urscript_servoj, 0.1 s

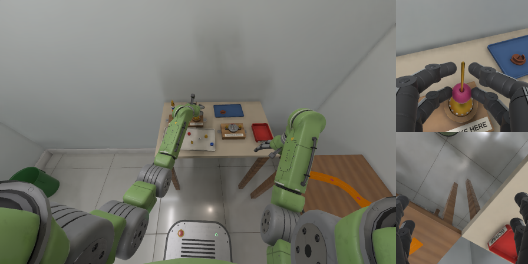R joints 20 -36 91 62 107 163 48, 409 -315 934, -1 1 -100, 78 63 0, 126, tips 18 -74 147, 18 74 147, -18 74 147, -18 -74 147. L joints -12 15 31 52 17 -51 98, 766 36 889, 79 -22 -58, -27 -96 0, 14, tips 18 15 145, 18 -15 145, -18 -19 146, -18 19 146. Torso joints 693. Base. Camera 107 2 1531, 59 2 -80, 4 -100 0
servoj([0.3446, -0.6202, 1.5894, 1.0836, 1.8630, 2.8469, 0.8342]) # right
rq_move(0) # right
set_thumb([0.018, -0.074, 0.147]) # right
set_index([0.018, 0.074, 0.147]) # right
set_middle([-0.018, 0.074, 0.147]) # right
set_ring([-0.018, -0.074, 0.147]) # right
servoj([-0.2144, 0.2620, 0.5477, 0.9080, 0.3007, -0.8867, 1.7190]) # left
rq_move(228) # left
set_thumb([0.018, 0.015, 0.145]) # left
set_index([0.018, -0.015, 0.145]) # left
set_middle([-0.018, -0.019, 0.146]) # left
set_ring([-0.018, 0.019, 0.146]) # left
set_torso([0.693])
set_base([0.000, 0.000, 0.0000])

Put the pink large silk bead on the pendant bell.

servoj([-0.2138, 0.2776, 0.5011, 0.8758, 0.2837, -0.8104, 1.6901]) # left
rq_move(227) # left
set_middle([-0.018, -0.014, 0.145]) # left
set_ring([-0.018, 0.015, 0.144]) # left
set_base([0.000, 0.000, -0.0001])
